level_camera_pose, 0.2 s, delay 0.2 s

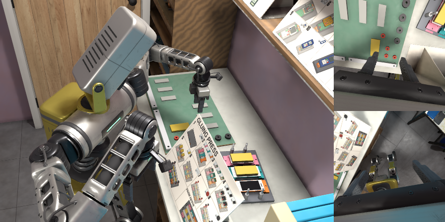R -30 792 606, 0 100 0, -48 0 -88, 110. L 190 1006 1190, 1 100 0, 19 -1 -98, 54. Base. Camera 1211, 3 66 75, 100 -5 0
R493698402500600500452500412110 L548752547501600500519499402054 B500500500

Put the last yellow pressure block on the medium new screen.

R493698401500600500452500412110 L533771559500600500522500403054
